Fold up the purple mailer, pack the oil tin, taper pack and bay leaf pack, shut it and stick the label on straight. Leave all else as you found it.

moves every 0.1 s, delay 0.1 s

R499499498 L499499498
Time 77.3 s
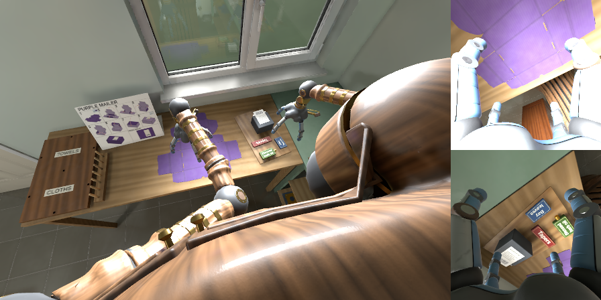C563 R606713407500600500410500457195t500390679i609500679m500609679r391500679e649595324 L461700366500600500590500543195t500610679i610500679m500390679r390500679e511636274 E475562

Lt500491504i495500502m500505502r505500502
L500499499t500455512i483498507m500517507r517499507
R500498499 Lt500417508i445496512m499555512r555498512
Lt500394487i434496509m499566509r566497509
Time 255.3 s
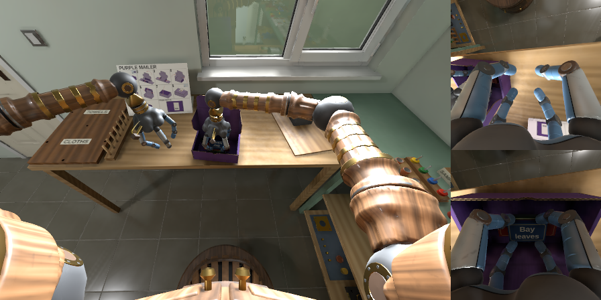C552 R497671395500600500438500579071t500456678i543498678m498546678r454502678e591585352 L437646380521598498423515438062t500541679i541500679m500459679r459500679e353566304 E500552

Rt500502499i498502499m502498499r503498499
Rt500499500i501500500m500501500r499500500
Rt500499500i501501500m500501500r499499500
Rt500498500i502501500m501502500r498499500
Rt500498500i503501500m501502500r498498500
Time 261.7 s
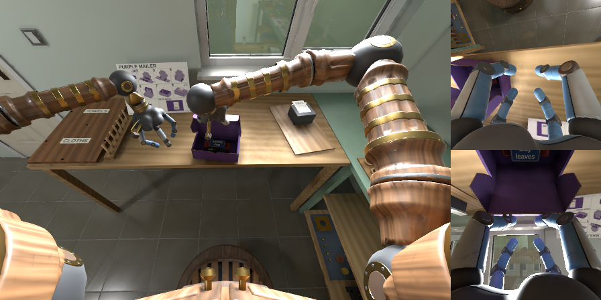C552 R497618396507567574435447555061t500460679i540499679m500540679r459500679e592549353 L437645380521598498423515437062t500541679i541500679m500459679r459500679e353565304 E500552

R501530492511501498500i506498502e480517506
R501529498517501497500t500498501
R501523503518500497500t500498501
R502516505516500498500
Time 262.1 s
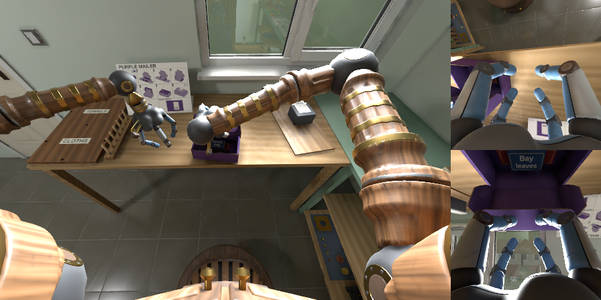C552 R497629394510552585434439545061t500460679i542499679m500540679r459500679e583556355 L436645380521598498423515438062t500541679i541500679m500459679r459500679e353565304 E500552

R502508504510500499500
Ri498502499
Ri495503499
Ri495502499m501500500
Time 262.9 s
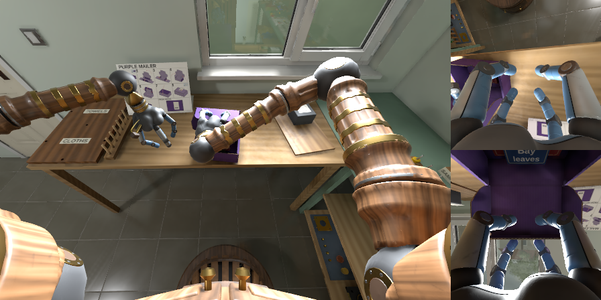C552 R497632396510541590433436537063t500459679i541500679m500541679r459501679e581558355 L437645380521598498423515438062t500541679i541500679m500459679r459500679e353565304 E500552

R506482489487500501500m501499500e518483496
R511476484482500502500e528477493
R516474481479500503500
R526477478479500503500
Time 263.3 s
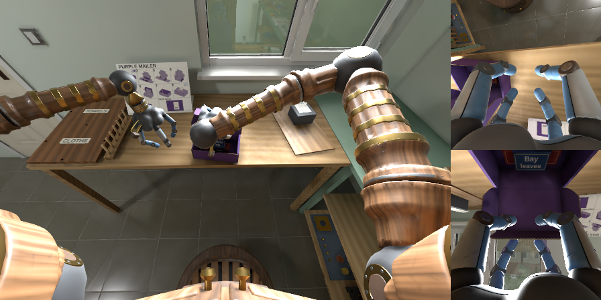C552 R501623389509563577435445552062t500459679i541500679m500541679r460500679e593550353 L437645380521598498423515438062t500541679i541500679m500459679r459500679e353565304 E500552

R535483479480500504500e553488483
R540492486481498507500e564487475
R542499494481497510500e572499468
R542505501481496514500e575519462
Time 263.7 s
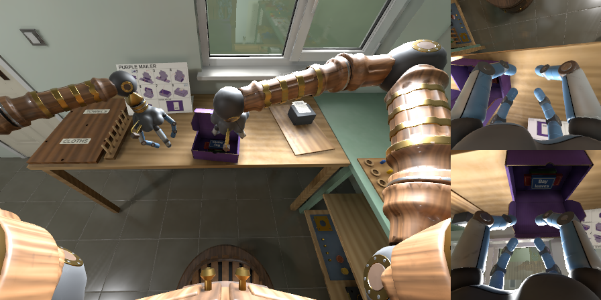C552 R517621382500583556438456565062t500459679i541500679m501540679r460500679e620546342 L437645380521598498423515438062t500541679i541500679m500459679r459500679e353565304 E500552

R540509507482495516500
R541511510482495517500
R546514512480494520500
R550515513479493522500 L501498501501501499500
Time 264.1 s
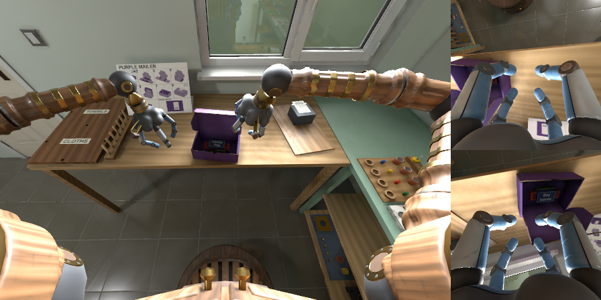C552 R534626385474592529443461572062t500459679i541500679m501540679r460500679e648562323 L436645380521598498423515438062t500541679i541500679m500459679r459500679e352565304 E500552

R547514514482493522500 L503496508504505496500
R538512514488492519500e516546474 L504494516507509491500
R525508514498489515500e507537483 L506491525510514485500
R513504515509487512500 L506488532514518480500
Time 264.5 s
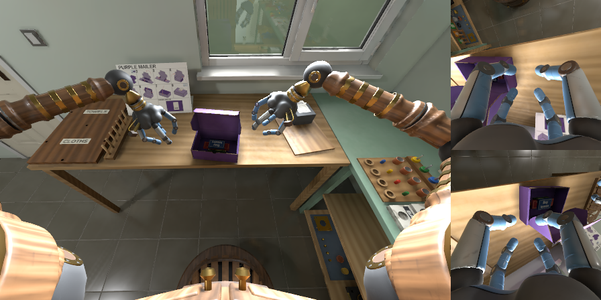C552 R549631391445583507444457571062t500459679i541500679m501540679r460500679e657583309 L438642388534594503419531451062t500541679i541500679m500459679r459500679e351572302 E500552

R505501517518485510500 L507488534515519479500
R502499518523484510500 L507488535515519479500e511544504
R501498519525483511500 L509488536516519479500e517541511
R501499520526483511500 L509488536516519479500e524541518
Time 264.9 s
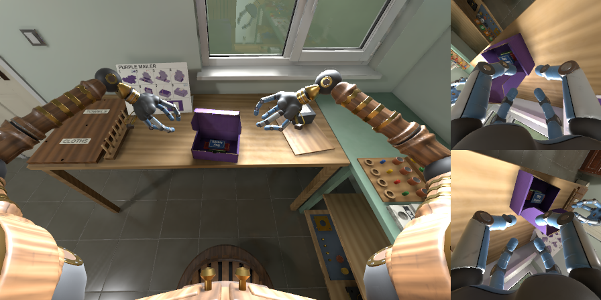C552 R550630400430569516439430538062t500459679i541500679m501540679r460500679e657600303 L443636404564576508425564487062t500541679i541500679m500459679r459500679e355591303 E500552

R501499520526484511500 L510489536515519478500e532538526
R501499520525484511500 L510489536515518479500e537528533
R499499518523485510500 L510490533514516481500e539517536
R495499515519487508500 L513492526511513485500
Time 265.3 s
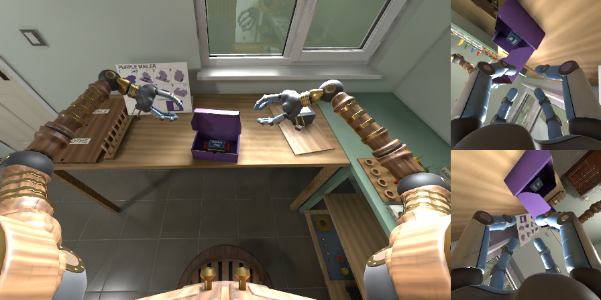C552 R550629409415550518448415494062t500459679i541500679m501540679r460500679e649616302 L447631420586551500450584522062t500541679i541500679m500459679r459500679e370603316 E500552

R486498511513492505500 L521494514508509490500
R478498507507496503500 L526495504504504495500
R476498503e489501513 L525496498502501498500
R479498501501500500500e493498510 L520498497
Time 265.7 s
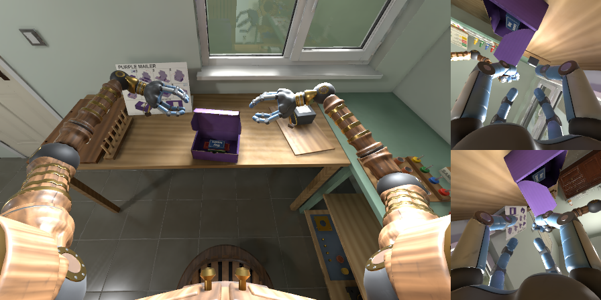C552 R541629413411543516454414478062t500459679i541500679m501540679r460500679e642620306 L457629423590543496461586532062t500541679i541500679m500459679r459500679e378606322 E500552

R489498500e495499506 L510499498
R497499499e497500503 L503499498
Re498500502
hold
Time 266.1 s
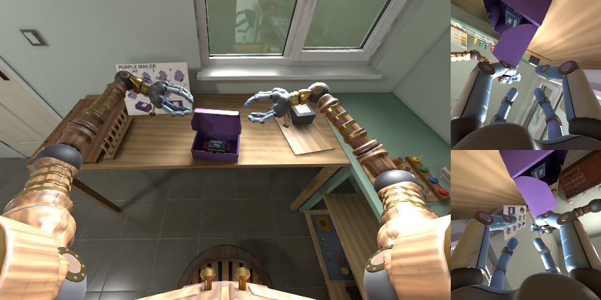C552 R538629413411543517454414478062t500459679i541500679m501540679r460500679e642620307 L460629423590543496461586532062t500541679i541500679m500459679r459500679e379607322 E500552

L500499499
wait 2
L499499499
hold
L500499498
hold
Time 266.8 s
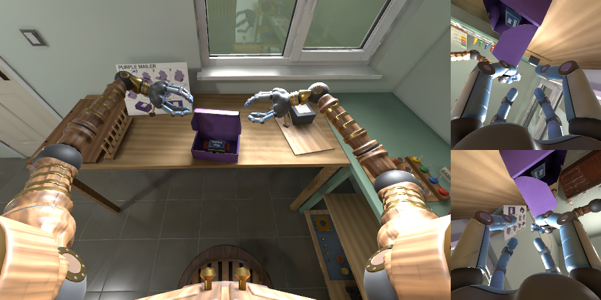C552 R538629413411543517454414478062t500459679i541500679m501540679r460500679e642620307 L460629423590543496461586532062t500541679i541500679m500459679r459500679e379606322 E500552

hold
R494500498 L505500496
R487501497501500500500 L511501493501500500500e501502500
R482503494502500500500 L515502491502500499500e500504499
R480503492503499501500 L516502489502501499500e502508497
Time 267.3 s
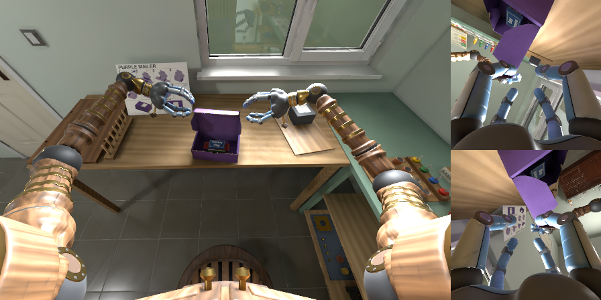C552 R535630413411543517454414477062t500459679i541500679m501540679r460500679e640622308 L463630421590543497461586533062t500541679i541500679m500459679r459500679e378608321 E500552

R483505490504499501500 L513504486503501499500e501512494
R488506487505499500500 L509506484505502499500e499514490
R491505483507498500500 L505506481507503498500e498516487
R494505480510497500500 L502505480509503497500i501499500e497518485
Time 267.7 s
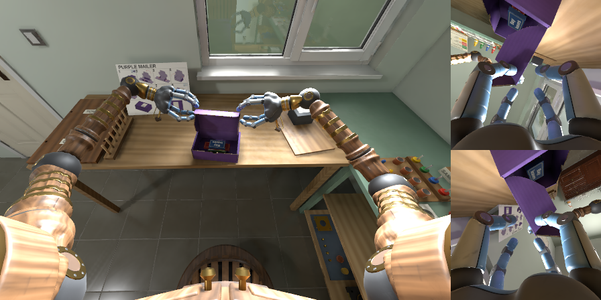C552 R528632408411541518455416470062t500459679i540500678m501540679r460500679e639626304 L468632415591541497463584539062t500541679i540501679m500459679r459500679e376614316 E500552

R495507478511496501500 L501506478511504497500e497520482
R495508477512495500500 L501508476512505497500e498521481
R495510476513494500500 L500510476512505497500e499521480
R495513476512494500500i501501501m501500500 L499512476512505497500e501521480
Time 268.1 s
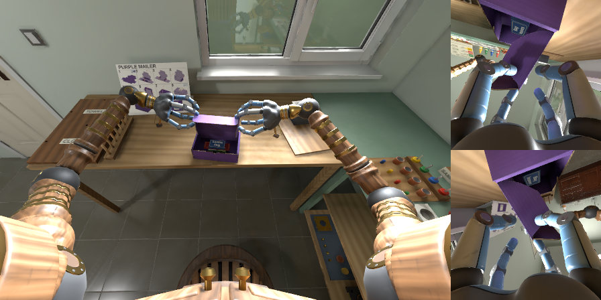C552 R526635399409538520458423453062t500459679i540500679m499541679r460500679e638635295 L468635406593538498469577555062t500541679i540500679m499459679r459500679e374623306 E500552

R497515477511495499500 L498514477512505497500e502520482
R498516479511495499500 L498516478511505498500m501501499
R498518481510495499500 L497518480509505499500
R498519482509496499500e494514483 L498519482509505499500
